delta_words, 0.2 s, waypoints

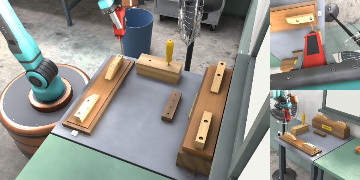R -75 560 891, 35 93 -11, 30 0 95, 42. Camera 800, -3 73 68, 100 3 0

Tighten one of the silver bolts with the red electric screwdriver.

R left 15 down 3 away 5 tipaway 0 close 10
